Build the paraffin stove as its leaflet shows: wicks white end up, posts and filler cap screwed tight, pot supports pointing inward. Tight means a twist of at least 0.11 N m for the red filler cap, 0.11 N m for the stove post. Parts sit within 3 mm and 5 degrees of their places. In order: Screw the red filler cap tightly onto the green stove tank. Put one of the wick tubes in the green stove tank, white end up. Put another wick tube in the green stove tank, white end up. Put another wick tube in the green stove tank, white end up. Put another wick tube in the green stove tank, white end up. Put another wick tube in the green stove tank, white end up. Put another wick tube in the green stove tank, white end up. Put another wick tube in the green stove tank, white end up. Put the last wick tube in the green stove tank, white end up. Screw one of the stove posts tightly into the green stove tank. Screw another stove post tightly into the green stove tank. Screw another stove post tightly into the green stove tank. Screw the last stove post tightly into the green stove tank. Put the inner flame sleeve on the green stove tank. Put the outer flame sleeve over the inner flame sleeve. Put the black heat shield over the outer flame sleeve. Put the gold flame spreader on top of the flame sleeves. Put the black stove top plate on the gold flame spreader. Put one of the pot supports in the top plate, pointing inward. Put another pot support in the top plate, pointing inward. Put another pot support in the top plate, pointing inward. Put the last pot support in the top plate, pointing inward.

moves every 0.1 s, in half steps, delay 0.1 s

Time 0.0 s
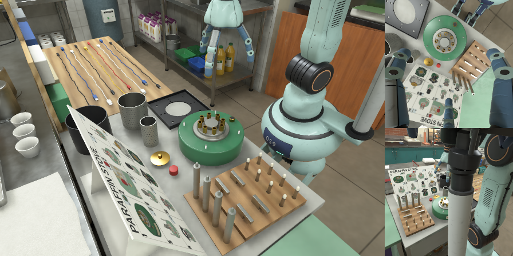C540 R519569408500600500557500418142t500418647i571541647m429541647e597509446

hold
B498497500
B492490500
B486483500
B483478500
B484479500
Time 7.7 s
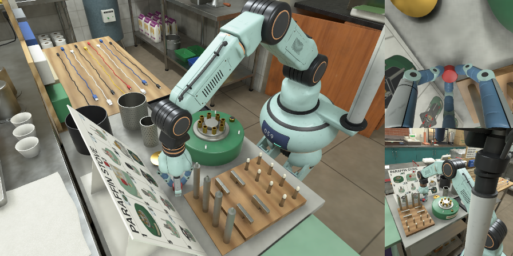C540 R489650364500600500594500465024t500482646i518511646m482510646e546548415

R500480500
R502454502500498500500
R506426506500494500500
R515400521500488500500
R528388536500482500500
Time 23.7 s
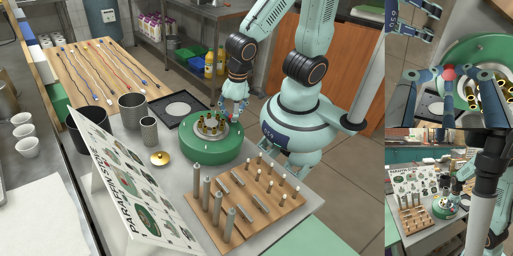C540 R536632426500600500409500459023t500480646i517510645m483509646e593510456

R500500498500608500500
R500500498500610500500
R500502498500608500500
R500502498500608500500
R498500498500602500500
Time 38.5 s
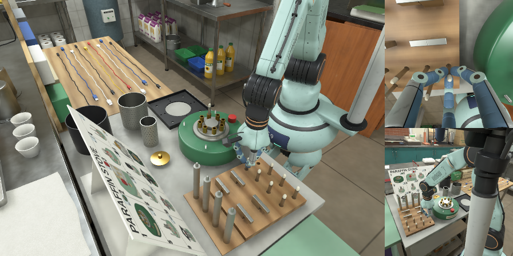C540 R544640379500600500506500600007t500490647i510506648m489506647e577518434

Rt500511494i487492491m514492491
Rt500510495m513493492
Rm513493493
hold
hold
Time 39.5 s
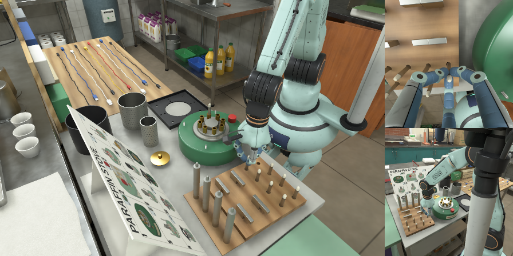C540 R543636380500600500506500600005t500491646i509505646m490506646e579517436

R487434515500482500500
R469424536500464500500
R450422557500444500500
R435430574500430500500
R426444581502424500500
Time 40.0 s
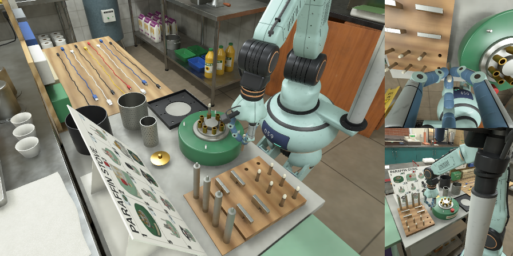C540 R537620387500600499479501598005t500491646i509505646m490506646e584513446

R422458587502424500500
R420468589502424500500
R424480583502434500500
R430492579502444500500
R448510561502464500500
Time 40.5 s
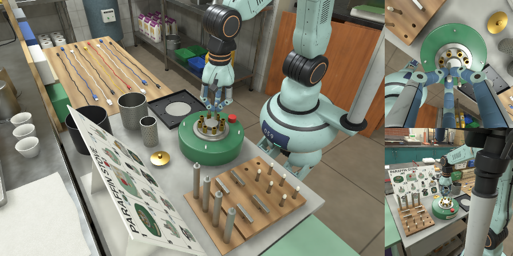C540 R515608412500600499419501559005t500491646i509505646m490506646e584512451

R465524540502480502500
R481526519502492502500
R493520508
R500512502
R500504500
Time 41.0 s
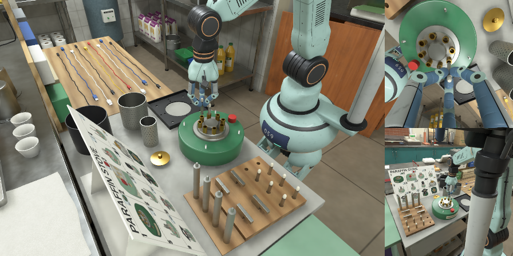C540 R508613420500600500412500548005t500491646i509505646m490506646e580513450

hold
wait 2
R500502500
R500506500
R498510500i487494493m513492492
R498510500
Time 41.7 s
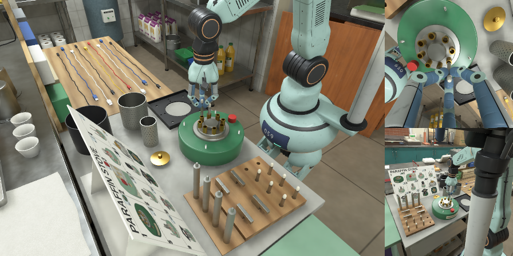C540 R508614420500600500412500548005t500491646i509505646m490506646e580513450

R500510500
R502510500
R500510500
R500510500
R500510500
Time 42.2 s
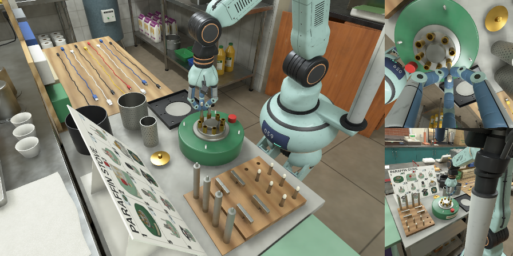C540 R508617420500600500412500548005t500491646i509505646m490506646e579514449

R500510500
R500512500
R500510500
R500510500
R500510500
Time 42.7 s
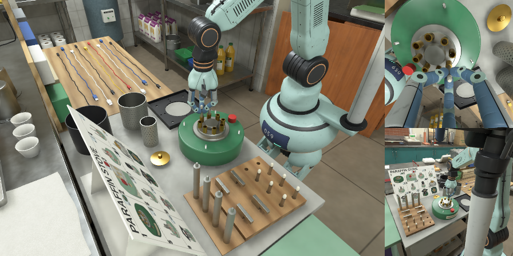C540 R508620420500600500412500548005t500491646i509505646m490506646e578514449

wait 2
R500500500t500507496i490495494m510494494
Rt500502499i497498498m503498498
R500498500t500499500i501501500m499500500
R500496500t500497500i503502500m497502500
R500490500t500495500i504502500m496502500
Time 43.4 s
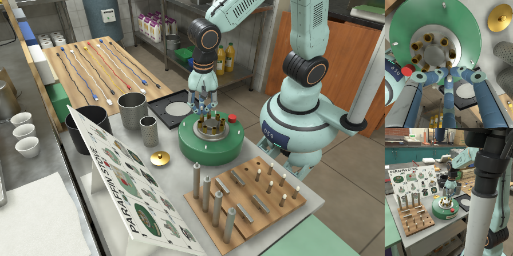C540 R508620419500600500412500548007t500490646i510506646m489506646e577514449

R500478498
R504456494500498500500t500497500m499501500
R513438487500496500500t500498500i501501500
R533438462500494500500i501501500m500500501
R553450435500492500500t500497500i502502500m498501500
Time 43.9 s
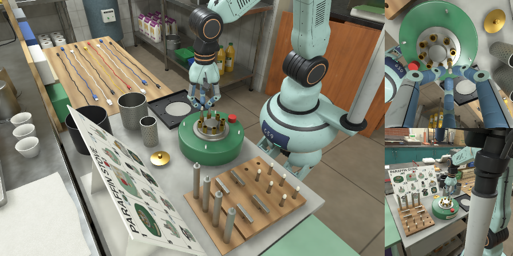C540 R510610417499600500411499546016t500484646i514508646m486508646e584512451

R568478416500488498500
R575506405500486498500i502501500m498501500
R577530403498484498500
R579542405498484498500t500499500
R579550407498486500500
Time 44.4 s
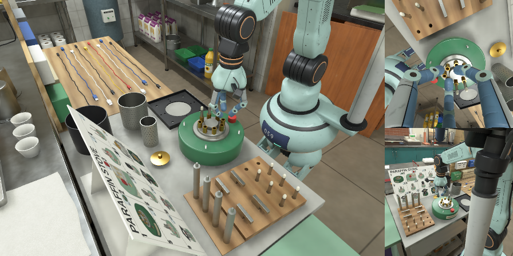C540 R527608396499600501407499536021t500482646i516509646m484509646e586512450

R574554409498486500500
R568560416498488498500
R561562426498490498500
R544558449498492498500
R528550468
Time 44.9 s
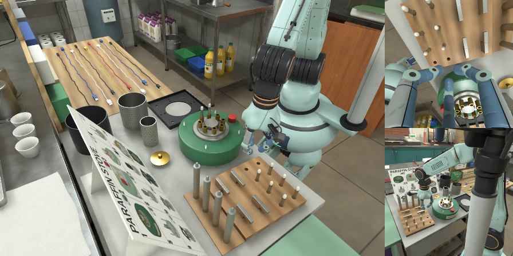C540 R546622373499600501403499525022t500481646i516510646m484509646e582515439

R513538483
R507524492
R502512498
hold
hold
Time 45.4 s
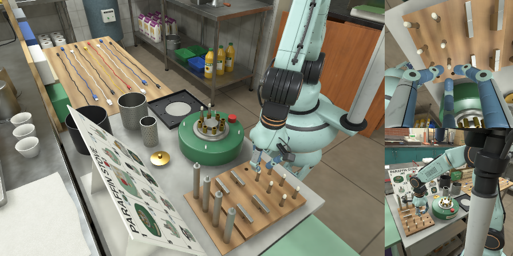C540 R550631368500600500403500523022t500481646i516510646m484509646e580518433

hold
R498516502
R498530502
R498534500
R500534500t500501500
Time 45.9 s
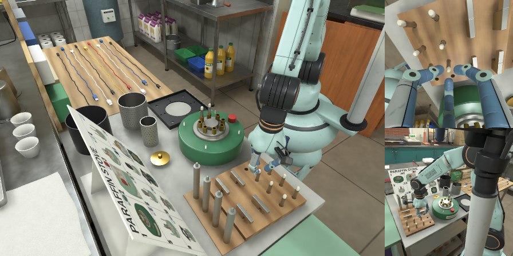C540 R550635369500600500403500523022t500481646i516510646m484509646e579519431

R502530500t500503499i496498498m504497498
R500520500t500503500i498499500m502499500
R500512500t500503499i496498498m504498498
Rt500500501i500500501m500500501
Rt500502499i497498499m504498499
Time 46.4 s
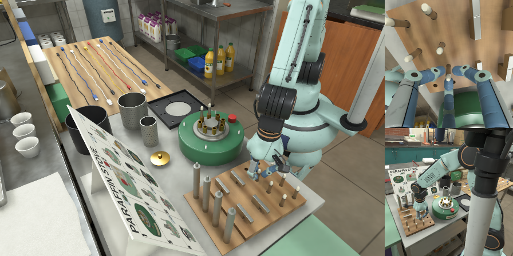C540 R550641369500600500403500523015t500484646i513508645m487508645e577521428

Rt500503501i499499502m502499502
Rt500504501i498499501m503498501
Rt500503501i498499501m503498501
Rt500505500i496498500m505497500
Rt500506500i496497500m505497500
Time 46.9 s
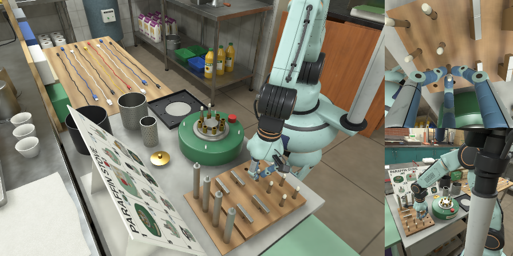C540 R550641369500600500403500523009t500488647i512507647m490506647e577521428

Rt500502499i497499499m503498498
R500500500t500505496i492495495m508495494
Rt500509494i487492491m513492491
Rt500511494i486492491m514492491
Ri487493492
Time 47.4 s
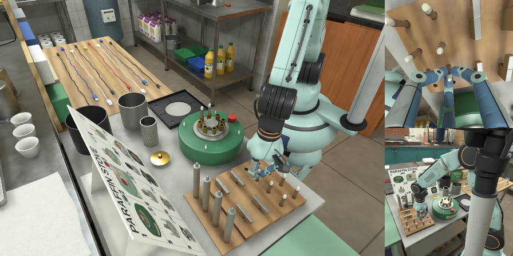C540 R550641369500600500403500523005t500489646i510505646m492504646e577521428

hold
hold
R500494500
R500486500
R500476500
R498464502
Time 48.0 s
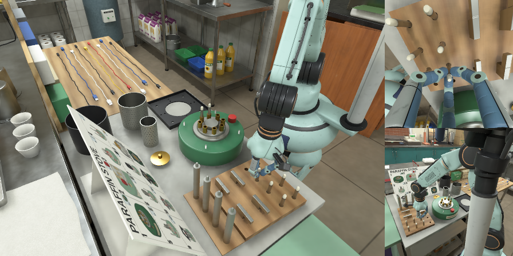C540 R550639369500600500403500523005t500490646i510506646m492504646e577520429

R487448511500496500500
R474438524500492500500
R453432549500482500500
R433434570500474500500
R420440581500470500500
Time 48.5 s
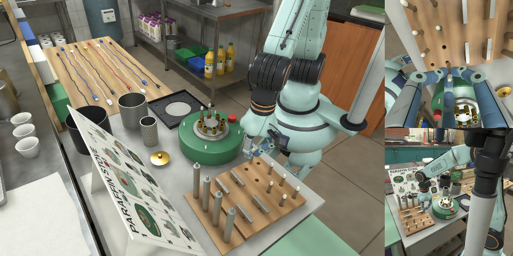C540 R542623377500600499401500513005t500490646i510505646m492504646e581516438

R414448584502466500500
R412456584502466502500
R412462588502466502500
R414470586502468500500
R420482581502474500500
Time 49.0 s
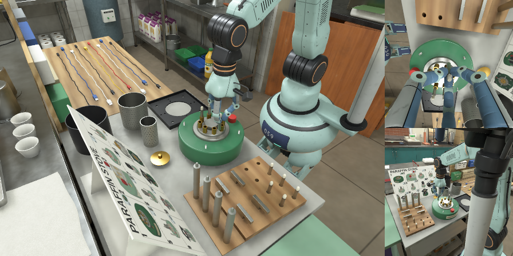C540 R517610402500600499402500480005t500490646i510505646m492504646e582513448

R436502564502484502500
R455518545502490502500
R476524524m514494492
R489520509
R498512502
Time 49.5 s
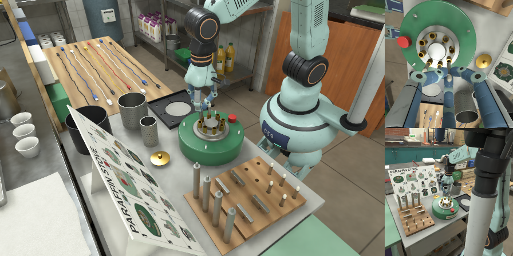C540 R506613413500600499404500471005t500490646i510506646m492505646e577514448

hold
hold
hold
R500502498
R500504498
R500508498
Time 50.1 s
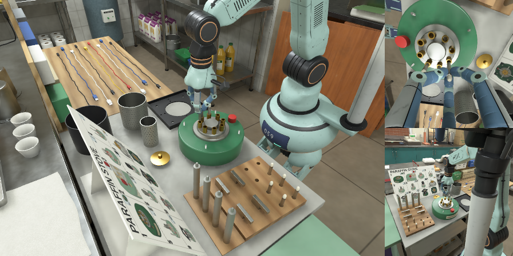C540 R506614412500600500404500471005t500490646i510506646m492505646e577515448

R500510498
R500510500
R500510500
R500510500
R500512500
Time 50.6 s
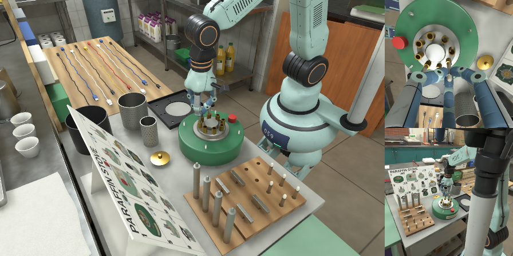C540 R506616412500600500404500471005t500490646i510506646m492505646e576515447

R500512500
R500510500
R502510500
R502510500
R500510500
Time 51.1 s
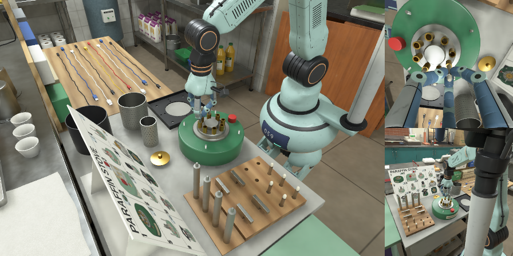C540 R507619412500600500404500471005t500490646i510506646m492505646e575515447

R498510500
R500510500
hold
R500502500
hold
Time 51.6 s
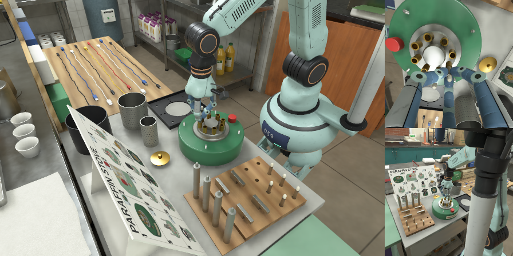C540 R507621412500600500404500471005t500490646i510506646m492505646e574516446

hold
Rt500505498i493496496m507496496
R500500500t500500501i499500500m501500500
R500498500t500498500i502501500m498501500
R500498500t500496500i503502500m496502500
R500490500t500496499i504502499m496502499
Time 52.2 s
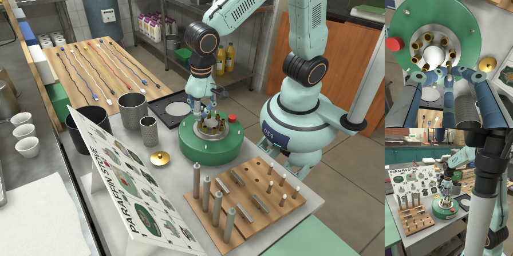C540 R506620412500600500404500471010t500487647i512507647m490506647e574516446

R500478500i503502500m496502500
R506456496t500498500i501501500m497502500
R517438489t500498500
R542436471
R565450454t500497500i502501500m498501500
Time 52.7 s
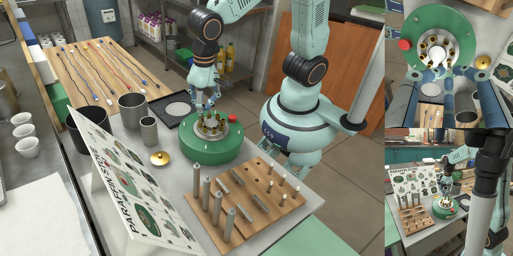C540 R511608409499600500404499471017t500483646i514508646m486508646e581513449

R586480440m498501500
R599508433
R603528429
R601540431
R599548433
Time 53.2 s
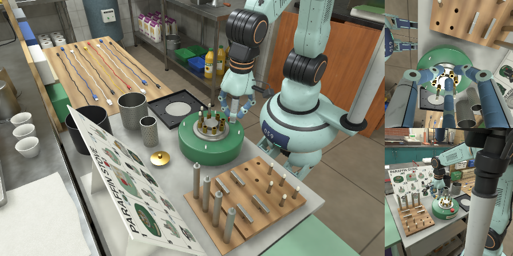C540 R534609393499600500404499471022t500481646i516509646m484509646e588511452

R595554434
R588560440
R576560447
R557556462
R536550476
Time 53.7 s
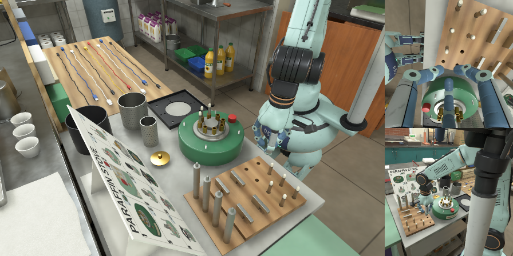C540 R557624377499600500404499471022t500481646i516509646m484509646e586513445

R519538487
R508524495
R502512500
hold
hold
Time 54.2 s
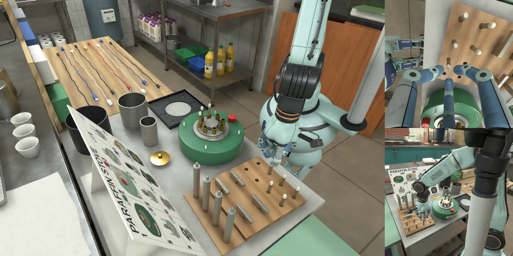C540 R560631375500600500404500471022t500481646i516509646m484509646e584515439

hold
R500516500
R500530500502500500500
R500534500
R500532500
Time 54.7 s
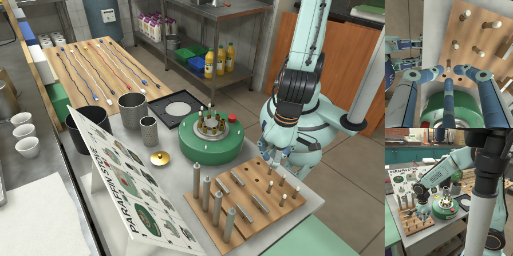C540 R560636375500600500404500471022t500481646i516509646m484509646e583516436

R500526500t500503499i496498498m504497498
R500520500t500502500i498499500m502499500
R500512502t500503499i496498498m504498498
Rt500506497i492495496m508496496
R500500500t500501500i499499500m501499500
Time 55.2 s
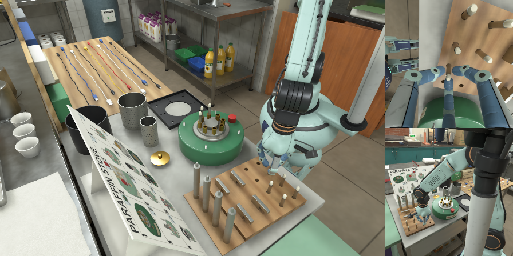C540 R560641375500600500404500471015t500484646i513508645m487507645e582517433

Rt500503499i497498499m504498499
Rt500497501i503502502m497502502
Rt500503499i497498499m503498499
Rt500507498i492495496m508495496
Rt500508497i490494495m510494495
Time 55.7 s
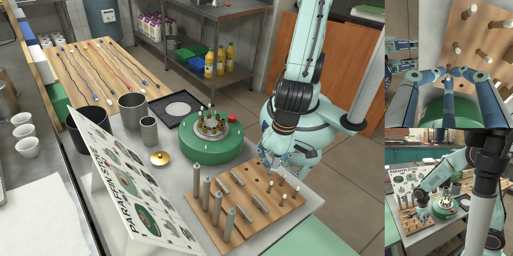C540 R560640375500600500404500471007t500487645i509505644m491505644e582517433

Rt500507497i491495495m509495495
hold
hold
R500494500
R500488500
R500476500
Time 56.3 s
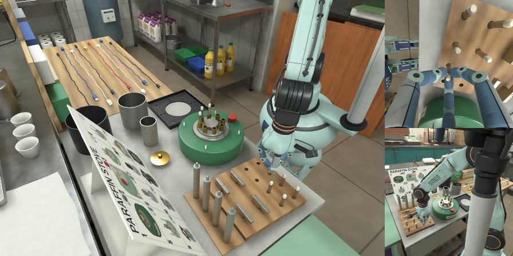C540 R560640375500600500404500471005t500488645i509505644m492505644e582517433

R498464502
R487450507500494500500
R473442516500486500500
R446440532500474498500
R421442547500462498500
